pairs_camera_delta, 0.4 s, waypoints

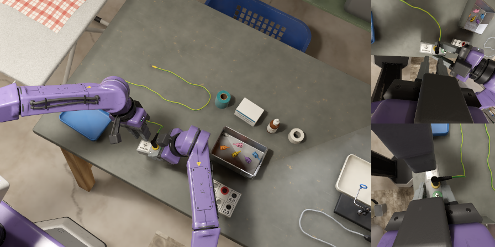R -87 79 1408, -54 13 83, 38 -84 38, 39. L -127 31 1343, 28 50 82, 88 21 -43, 22. Camera 2257, 9 -38 -92

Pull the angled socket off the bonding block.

R: position x=-8 y=-9 z=-12 rotation rx=-1.3 ry=+2.7 rz=-1.2 grip=-39 | L: position x=+6 y=+5 z=+5 rotation rx=-0.2 ry=+0.8 rz=-0.9
